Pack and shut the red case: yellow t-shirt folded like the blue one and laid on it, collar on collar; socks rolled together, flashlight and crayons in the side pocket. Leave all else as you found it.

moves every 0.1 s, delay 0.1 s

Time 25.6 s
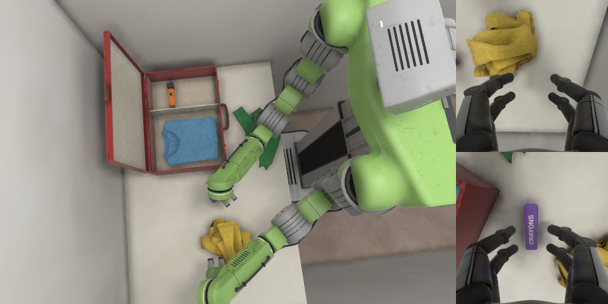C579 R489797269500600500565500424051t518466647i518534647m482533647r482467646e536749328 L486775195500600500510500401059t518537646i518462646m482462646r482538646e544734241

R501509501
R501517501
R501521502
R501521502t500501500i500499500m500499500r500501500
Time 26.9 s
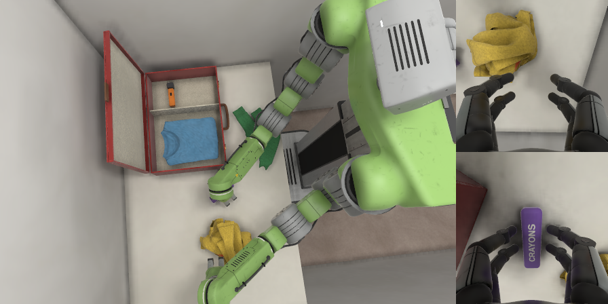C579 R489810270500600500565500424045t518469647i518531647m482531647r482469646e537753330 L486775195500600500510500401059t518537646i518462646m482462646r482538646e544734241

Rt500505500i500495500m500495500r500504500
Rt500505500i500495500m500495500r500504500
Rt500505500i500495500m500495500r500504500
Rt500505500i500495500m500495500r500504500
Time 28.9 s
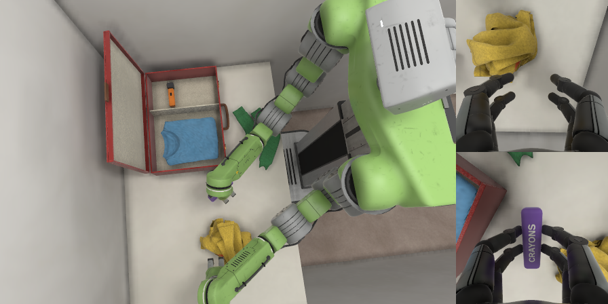C579 R488791271500600499569500427026t518479646i518522646m482521646r482478646e536748329 L486775195500600500510500401059t518537646i518462646m482462646r482538646e544734241

R494481520501492500500
R492486526501491500500
R491488529501492500500
R491490530500492500500
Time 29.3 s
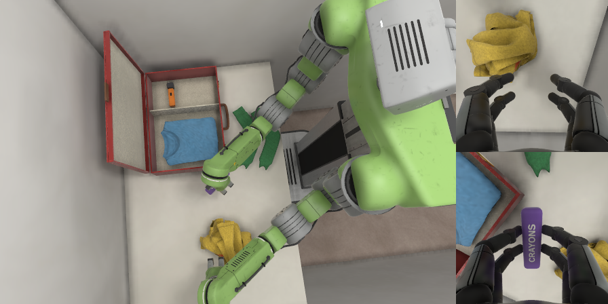C579 R485783280500600500576500435026t518479646i518522646m482521646r482478646e536744333 L486775195500600500510500401059t518537646i518462646m482462646r482538646e544734241

R490490530500491500500
R490492531501491500500
R490493533501492500500
R489495536501492500500
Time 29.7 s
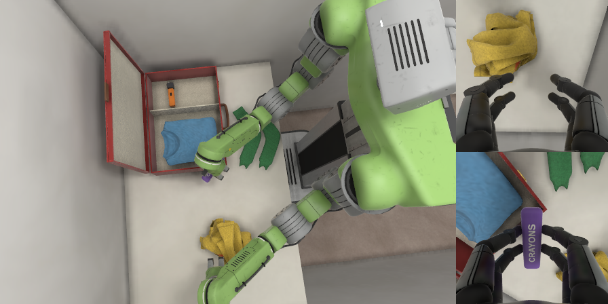C579 R481779292500600500584500445026t518479646i518522646m482521646r482478646e537742339 L486775195500600500510500401059t518537646i518462646m482462646r482538646e544734241

R488497539501491500500
R488500541501490500500
R487501543500490500500
R487502543500491500500
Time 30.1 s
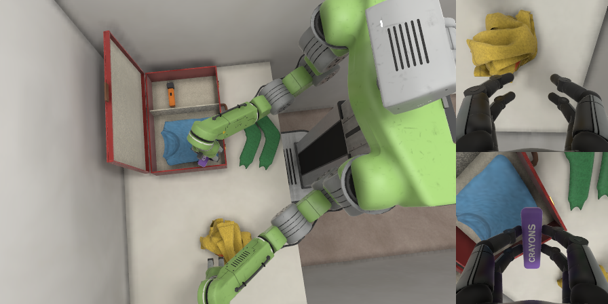C579 R475778308500600500590500457026t518479646i518522646m482521646r482478646e538740346 L486775195500600500510500401059t518537646i518462646m482462646r482538646e544734241

R487502543501491500500
R487502543501490500500
R486501543501490500500
R487501543501491500500
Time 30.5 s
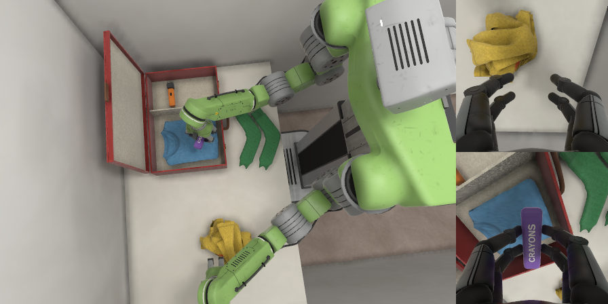C579 R469778326500600499595500470026t518479646i518522646m482521646r482478646e539739353 L486775195500600500510500401059t518537646i518462646m482462646r482538646e544734241

R487501543500491501500
R487502543500491501500
R487502544501490500500
R487501543501490500500
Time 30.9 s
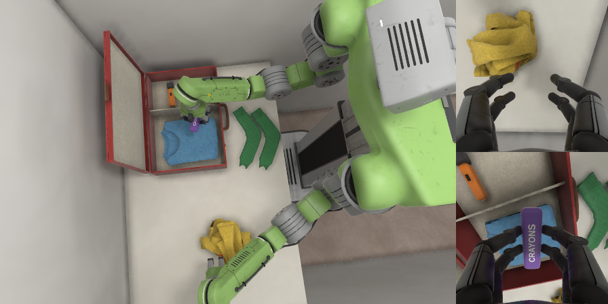C579 R464779344500600499599500483026t518479646i518522646m482521646r482478646e537738358 L486775195500600500510500401059t518537646i518462646m482462646r482538646e544734241

R486501543501491501500
R487501543501491501500
R487501543501491501500e489489512 Le499499499
R488503539500491500500
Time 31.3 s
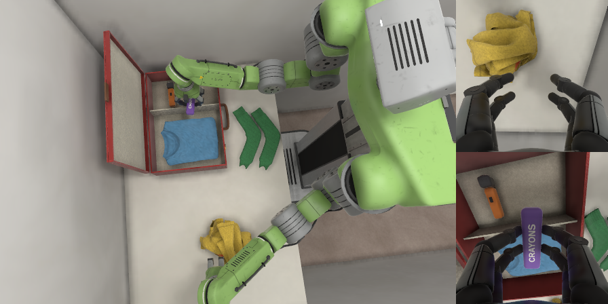C579 R458779362500600500600500497026t518479646i518522646m482521646r482478646e533735362 L486775195500600500510500401059t518537646i518462646m482462646r482538646e544734241

R490506534500491500500
R493512527501493501500
R495516519
R497520512500499501500
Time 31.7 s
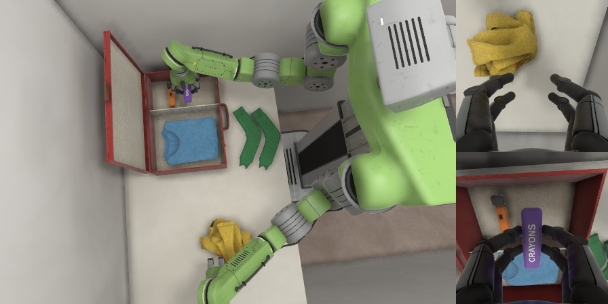C579 R453783375500600500600500508026t518479646i518522646m482521646r482478646e529733367 L485774195500600500510500401059t518537646i518462646m482462646r482538646e544734241

R499523508500499500500
R500524506501498500500
R499524506
R499524504500499501500
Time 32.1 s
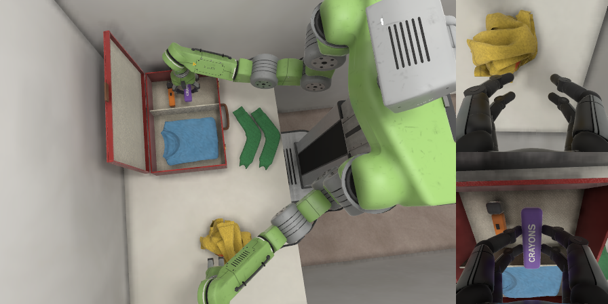C579 R452792378501600500599499511026t518479646i518522646m482521646r482478646e528737368 L486774195500600500510500401059t518537646i518462646m482462646r482538646e544734241

R500524503
R501522501
R501521500
R501517500
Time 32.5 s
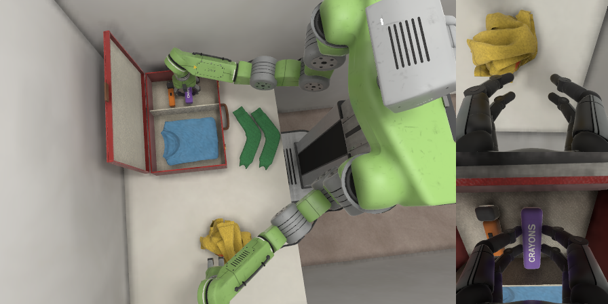C579 R452801379500600500599500511026t518479646i518522646m482521646r482478646e528741369 L486774195500600500510500401059t518537646i518462646m482462646r482538646e544734241

R501514500
R501512500
R501510500
R501506500
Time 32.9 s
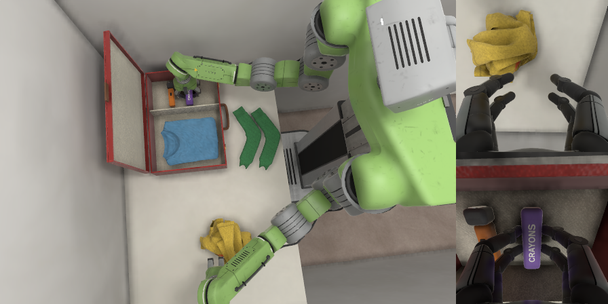C579 R452807379500600500599500511026t518479646i518522646m482521646r482478646e529744369 L486774195500600500510500401059t518537646i518462646m482462646r482538646e544734241

R501502501
hold
hold
Rt500509497i500487496m500488497r500512496
Rt500503499i500495499m500496499r500504499
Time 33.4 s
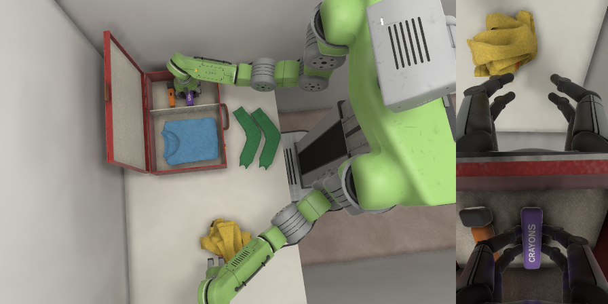C579 R452808379500600500599500511026t518479646i518522646m482521646r482478646e529744369 L486774195500600500510500401059t518537646i518462646m482462646r482538646e544734241

Rt500499500i500501500m500501500r500499500
Rt500499500i500501500r500499500
Rt500498500i500502500m500502500r500498500
Rt500498500i500502500m500502500r500498500
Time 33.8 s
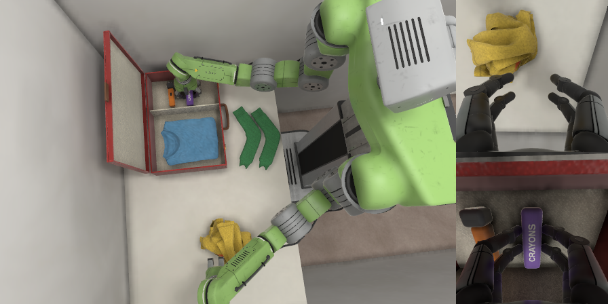C579 R452808379500600500599500511030t518477647i518524647m482523647r482476646e529744369 L486774195500600500510500401059t518537646i518462646m482462646r482538646e544734241

Rt500494500i500505500m500505500r500495500
Rt500495500m500505500
Rr500497500
hold
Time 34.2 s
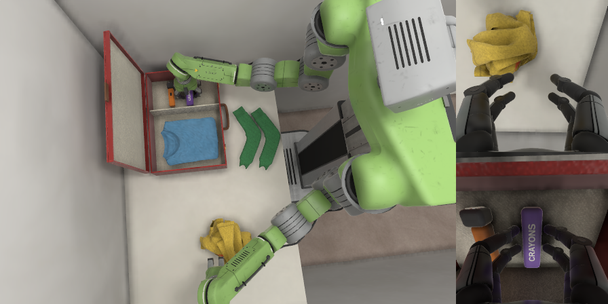C579 R452808379500600500599500511040t518472647i518528647m482527647r482472646e529744369 L486774195500600500510500401059t518537646i518462646m482462646r482538646e544734241

hold
hold
R501487500 L500501509500501500500
R501473500 L498501517500502500500i500501500m500501500r500499500
R501466500 L498502521500503500500t500495500i500507500m500507500r500493500
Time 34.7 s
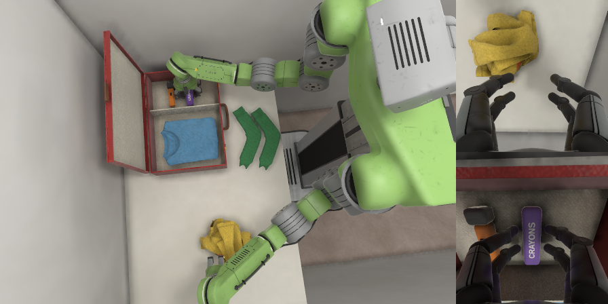C579 R452804379500600500599500511041t518471647i518529647m482529647r482471646e529744369 L485775197500600500509500400059t518537646i518462646m482462646r482538646e544734241

R502467500 L498502521500503500500t500498500i500502500m500502500r500498500
R502469499 L497502521500503500500t500493500i500509499m500509499r500491499
R502472497500501500500 L497502520500503500500t500501500i500499500m500499500r500501500
R503476494500507500500 L497502520t500501500
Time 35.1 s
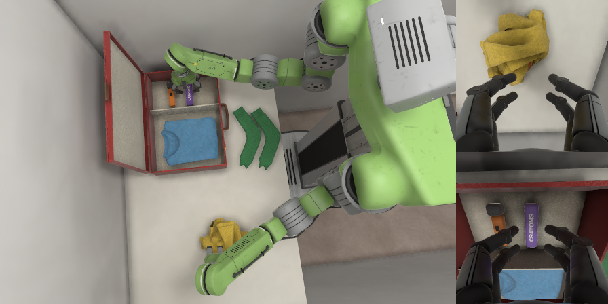C579 R453791379499600500599501511041t518471647i518529647m482529647r482471646e529739368 L484775206500600500505500400049t518533646i518468646m482468646r482532646e546735246

R505480491500513499500 L497501520501502501500i500497501m500497501r500503501
R507484489500515499500 L498502521501503500500
R507486487499516500500t500501500i500498499m500499500r500501500 L498502520500503500500
R507488487499516500500i500499500 L498502520500503500500t500496500i500507499m500507499r500493499
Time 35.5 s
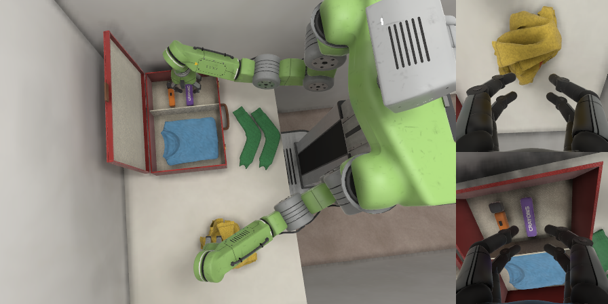C579 R454782375499600500600501493041t518471647i518529647m482529647r482471646e530736367 L482776214500600500501500400053t518535646i518466647m482466647r482534647e547736249

R507491487500515499500 L497502520500503500500t500498501i500502500m500502500r500498500
R506493488500513499500 L497502520501503500500t500496500i500507499m500507499r500493499
R506497489500511499500t500501500i500499500m500499500 L497502520501503500500t500499500i500499500m500499500r500501500
R506500490500510500500 L498502520500503500500
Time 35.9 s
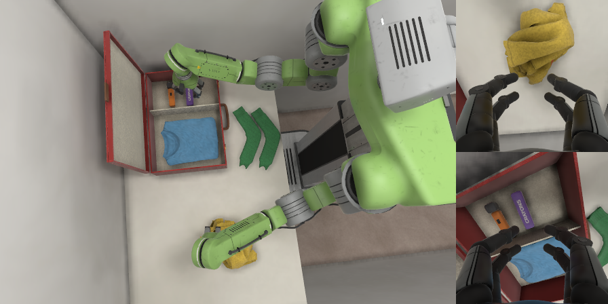C579 R457778369500600500596500473040t518472647i518528647m482528647r482472646e532735365 L481776222500600500497500400045t518531647i518470646m482470646r482530646e548737252

R505501490500509500500 L498502521500503500500r500502500
R505502490499509500500 L498502521500503501500i500499500
R506502491499509500500r500501500 L498502520500503500500i500501500m500501500r500499500
R506502491500509500500 L498502520500503500500t500496499i500506499m500506499r500494499
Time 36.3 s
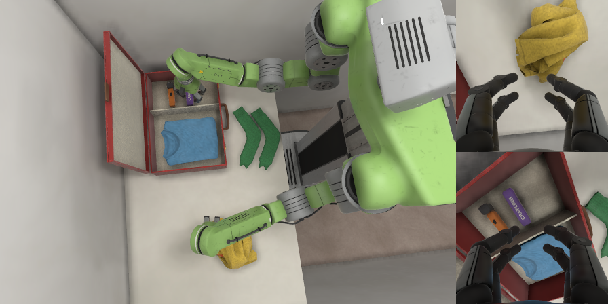C579 R459778365500600500592500460038t518473647i518527647m482527647r482472646e533736364 L480777231500600500493500400047t518531646i518469646m482469646r482531646e549738255

R505501490500509500500 L497502521501503500500t500499500i500501500m500501500r500499500
R505502490500510500500 L498503523501503500500t500495499i500507499m500507499r500493499
R505502490500510500500i500499500 L498503524500503500500t500501501i500499501m500499501r500501501
R506501490500509500500t500501500m500499500r500501500 L499502525500503500500t500500501
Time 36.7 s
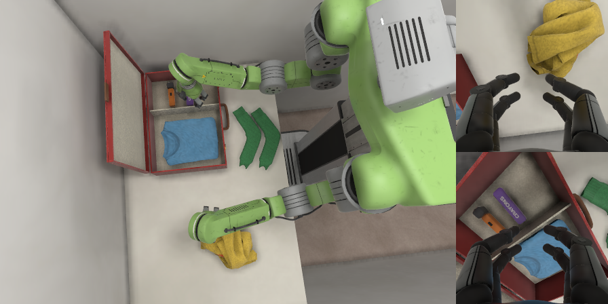C579 R461779361500600500585501447038t518473647i518527647m482527647r482473646e535738363 L478777240500600500489500401039t518528646i518473646m482473646r482527646e549739258

R506501491500509500500 L499502526501503500500i500498501m500498501
R505502491499509500500 L499502526501504501500r500501500
R505502490499509500500i500499500 L499503525500504501500t500499500
R506502490500509500500 L498502525500503500500r500499500
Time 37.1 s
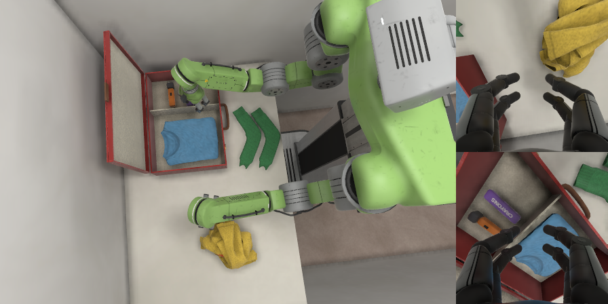C579 R462779357500600500577500437036t518474647i518526647m482526647r482474646e536739362 L477778251500600500483500401042t518529647i518472647m482472647r482529647e550740261

R506502491500509500500 L499503525500503500500t500498500i500501500m500501500
R505501491500510500500 L499503526501503500500
R505501490500510500500i500499500 L499503526501504500500
R505502490500509500500t500504499i500494498m500494499r500505499 L498502525500504500500i500501500m500501500r500499500
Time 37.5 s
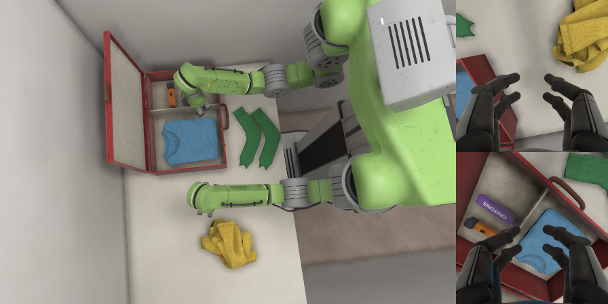C579 R464779353499600500567501426036t518474647i518526647m482526647r482474646e538741361 L477779261500600500479500402039t518527647i518472647m482472647r482528647e550741264

R506502490500509500500t500501500i500499500m500499500r500501500 L499502525500503500500t500499500
R506501490499509500500t500503499i500495499m500495499r500504499 L499502526501503500500i500502500m500502500r500498500
R505501490499509500500t500499501i500502501m500501501r500499501 L499502526501503500500i500501500m500501500r500499500
R505502491500509499500 L499502525500503500500t500499500i500502500m500502500r500498500
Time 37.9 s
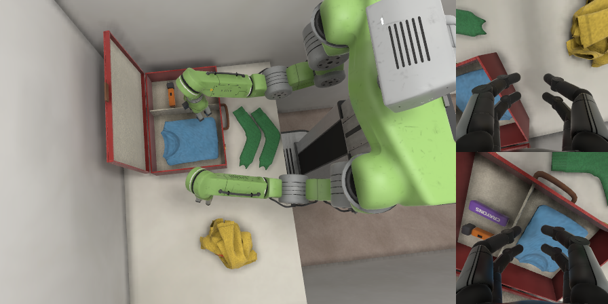C579 R466780349499600500557500418030t518476646i518522646m482523646r482477646e539742360 L476779272500600500474500403037t518526647i518474647m482473647r482526647e549742267

R505502491500510500500t500499501r500499501 L499503525500504501500i500501500m500501500r500499500
R506502490500510500500m500501500 L498503525501504501500t500499500i500501500m500501500r500499500
R506502490500509500500t500501500 L498502526501503500500
R505502490500509500500 L499502525500503500500t500495499i500506499m500506499r500494499
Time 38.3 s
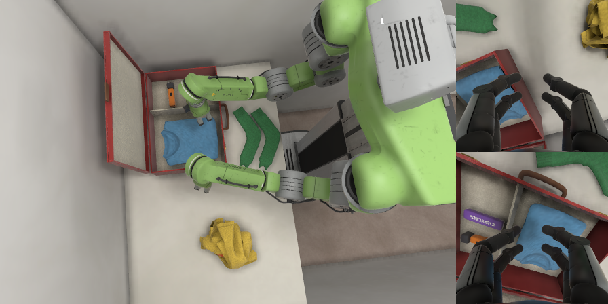C579 R468780345500600500545500411033t518475647i518524647m482524647r482476647e540743359 L475780283500600500469500405035t518525647i518475647m482475647r482525647e547743270

R505502491499509500500 L499502524500503500500t500499500i500501500m500501500r500499500
R504501494 L500502515
R502501498500502500500
hold
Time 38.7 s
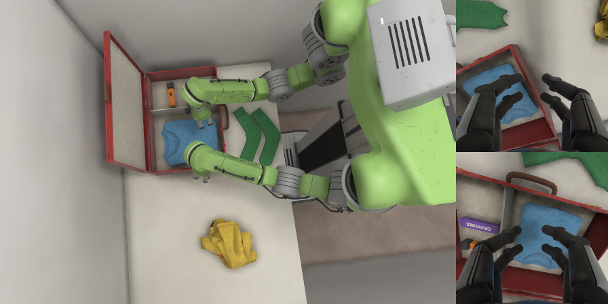C579 R470780342500600500536500407032t518476647i518524647m482524647r482476647e541745358 L474780291500600500466500406031t518524647i518477646m482476646r482523646e545743273

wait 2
L501501500
R501501499 L501501500
L501501499
hold
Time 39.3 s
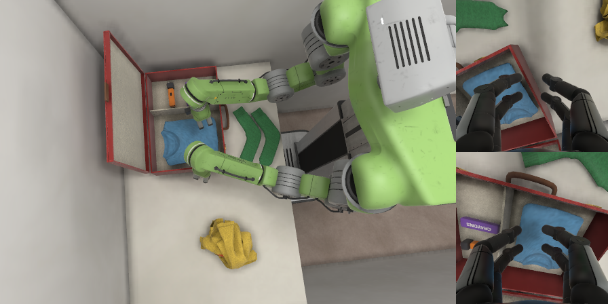C579 R470781342500600500536500407032t518476647i518524647m482524647r482476647e541745358 L474781291500600500466500406032t518524647i518476647m482476647r482524647e545743273

hold
hold
B496499500
B486497500
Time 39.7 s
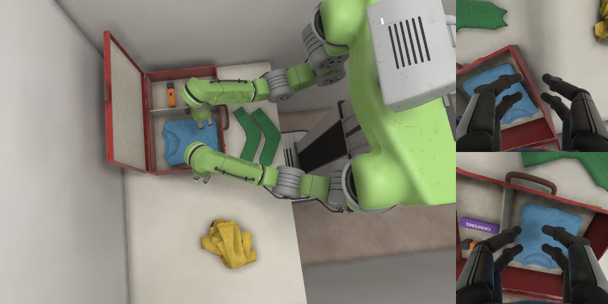C579 R470781341500600500536500407032t518476647i518524647m482524647r482476647e541745358 L474781290500600500466500406032t518524647i518476647m482476647r482524647e545743273

B471494500
B457492499
B447490499
L506498502 B442489499
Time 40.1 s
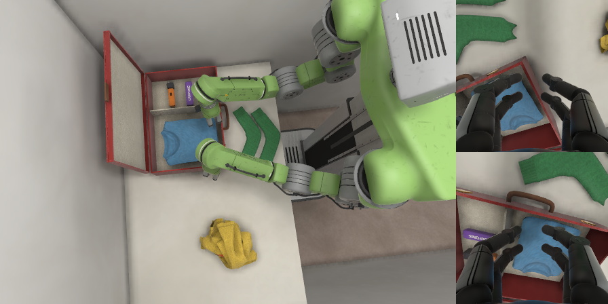C579 R482781345500600500536500407032t518476647i518524647m482524647r482476647e552745361 L486781294501600500466500406032t518524647i518476647m482476647r482524647e556743276

B442489499
B448490499
B458492500
B472494500
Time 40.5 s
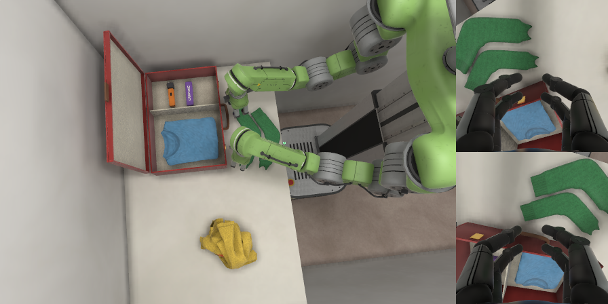C579 R506780353499600500536500407032t518476647i518524647m482524647r482476647e574745368 L510780302500600500466500406032t518524647i518476647m482476647r482524647e578743283

B488497500
hold
R496503498
hold
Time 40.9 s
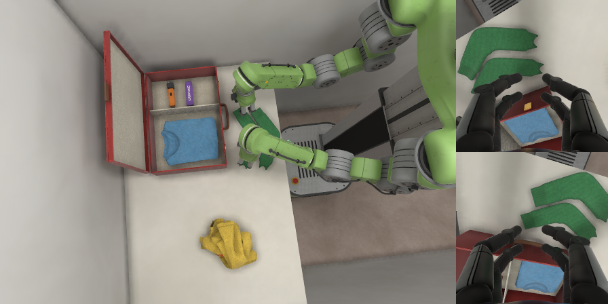C579 R510780355500600500536500407032t518476647i518524647m482524647r482476647e581745371 L514781304500600500466500406032t518524647i518476647m482476647r482524647e585743286

hold
hold
hold
hold
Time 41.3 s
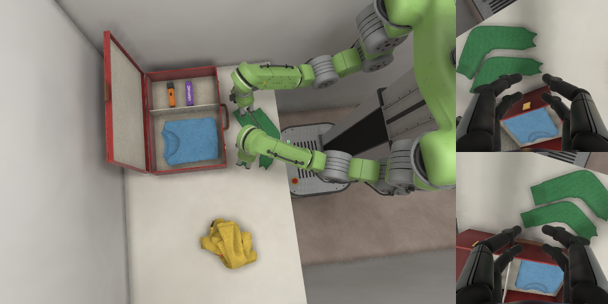C579 R510780354500600500536500407032t518476647i518524647m482524647r482476647e581745371 L514781303500600500466500406032t518524647i518476647m482476647r482524647e585743285

hold
hold
hold
R502516500e502504500 L502516501e503503500
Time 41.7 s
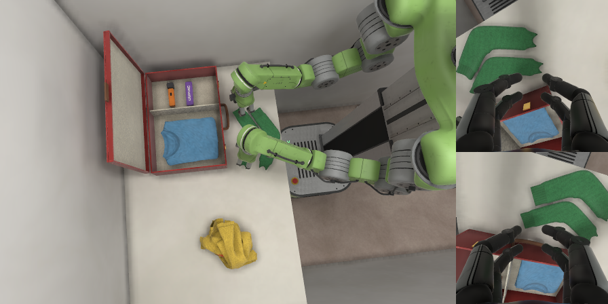C579 R509781354500600500536500407032t518476647i518524647m482524647r482476647e581745371 L514781303500600500466500406032t518524647i518476647m482476647r482524647e585743286

R503531500500499500500 L503531503
R503539499 L504539504
R501538499500499501500 L502537503
R501539499500499500500 L502539503
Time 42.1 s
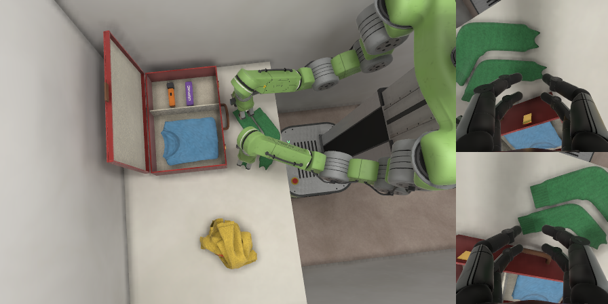C579 R510792354500600500537500407032t518476647i518524647m482524647r482476647e582750371 L515793304501600500466500406032t518524647i518476647m482476647r482524647e587747285

R502537499500499500500 L502537503
R502527499 L502527502
R502517500 L502517501
R501511500 L502511500
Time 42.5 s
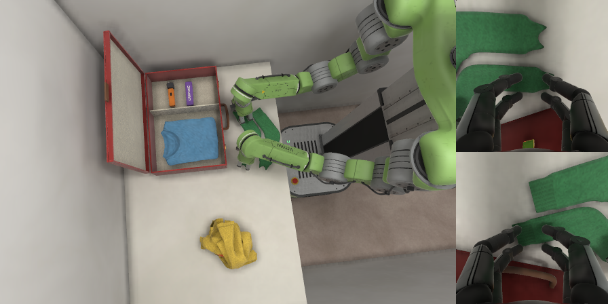C579 R510806354501600500538500407032t518476647i518524647m482524647r482476647e584756371 L515806305501600500466500406032t518524647i518476647m482476647r482524647e588754285

R501511500 L502511500
R501509500 L501509500
R500507500 L500507500
R500505500 L500505500
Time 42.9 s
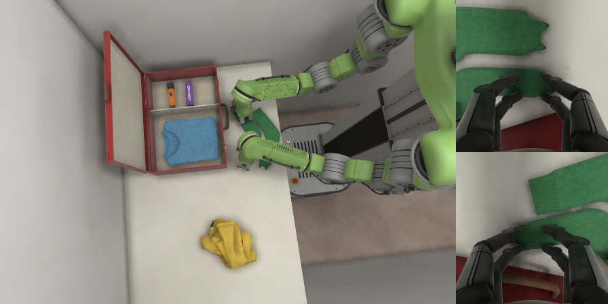C579 R510809354501600500538500407032t518476647i518524647m482524647r482476647e585758371 L515809305500600500466500406032t518524647i518476647m482476647r482524647e589756285

R501505500 L501505499
hold
Rm500499500
hold
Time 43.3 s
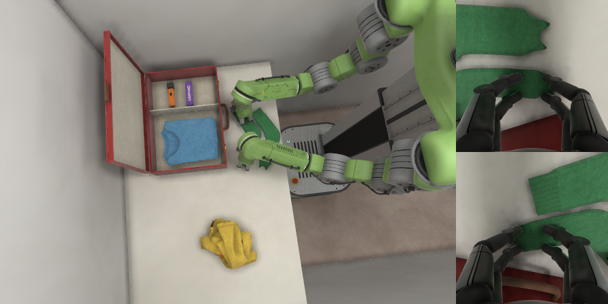C579 R510810354500600500538500407032t518476647i518524647m482524647r482476647e585758371 L515810305500600500466500406032t518524647i518476647m482476647r482524647e589756285

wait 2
Rt500504499i500495499m500496499r500504499 Lt500496499i500504499m500504499r500496499
Rt500510497i500487496m500487496r500513496 Lt500490497i500514496m500514496r500486496
Rt500515494i500479492m500479492r500521492 Lt500484494i500523492m500523492r500477492
Rt500513496m500482494r500518494 Lt500485495i500522492m500521492r500479492
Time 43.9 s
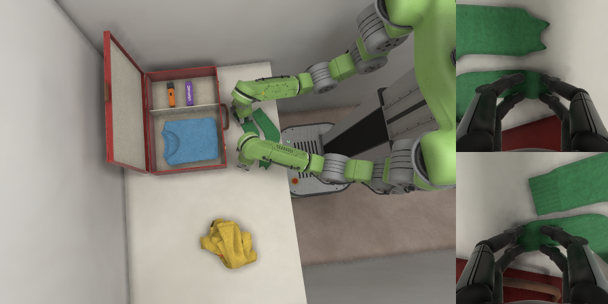C579 R510811354500600500538500407018t518483645i518517645m482517645r482483645e585758371 L515811305500600500466500406019t518517645i518483645m482483645r482516644e589756285

Rt500506499i500491498m500491498r500509498 Lt500492498i500511497m500511497r500490497
Rt500500501i500501502m500501502r500499502 Lt500498501i500501501m500503500r500497500
Rt500498502i500504503m500502502r500498502 Lt500500501i500499501m500501501r500499501
Rt500497502i500505503m500504502r500496502 Lt500502501i500497502m500499501r500501501
Rt500496503i500507504m500506503r500494503 Lt500504502i500494503m500496503r500504503
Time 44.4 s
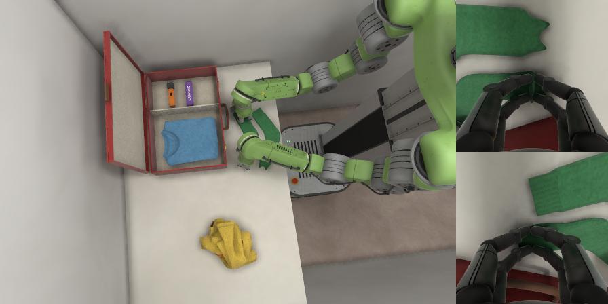C579 R510811354500600500538500407001t518490643i518507642m482508643r482492643e585759371 L515811305500600500466500406002t518510644i518493643m482491643r482509643e589756285

Rt500495502i500507503m500507503r500493503 Lt500505502i500492503m500494503r500507503
Rt500498502i500504503m500504503r500496503 Lt500502502i500496503m500496503r500504503
Rt500504498i500494498m500494498r500505498 Lt500497499i500506498m500505498r500495498
Rt500512496i500484494m500484494r500515494 Lt500489495i500516493m500515493r500484493
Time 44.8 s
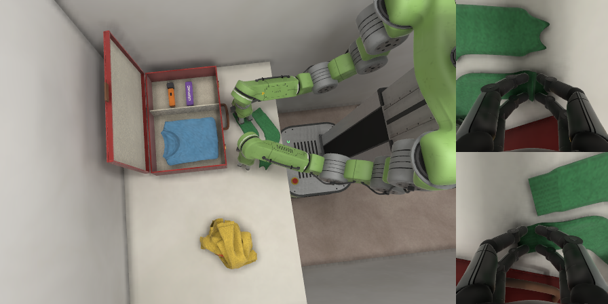C579 R510811354500600500538500407012t518486646i518513646m482513646r482487646e585758371 L515811305500600500466500406012t518514646i518486646m482487646r482513646e589756285

Rt500514494i500480491m500480491r500520491 Lt500485494i500522490m500521490r500479490
Rt500507498i500490496m500490496r500511496 L500501500t500491497i500512495m500514494r500486494
Ri500494498m500493498r500507498 Lt500491496i500513494m500515493r500485493
Rt500504499i500495498m500494498 Lt500488495i500517492m500518492r500482492
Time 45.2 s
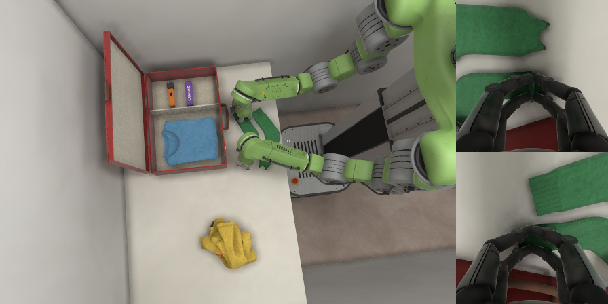C579 R510811354500600500538500407000t518493644i518504643m482506643r482494643e585759371 L515811305500600500466500406000t518509645i518493644m482492644r482508644e589756285

Rt500506498i500492497m500491497r500509497 Lt500488494i500518491m500519491r500481491
Rt500511495i500484492m500483492r500517492
Rt500513494i500483491m500482490r500518491 Lt500487494i500518491m500520490r500480490
Ri500482491m500481490r500518490
Rt500513494r500518490
hold
Rr500519490
Rt500513493i500482490
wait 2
R501495500t500512494i500484491m500483491r500517491
R501490499t500505498i500493497m500492497r500507497
R501492498500498500500t500496501i500505501m500504501r500496501
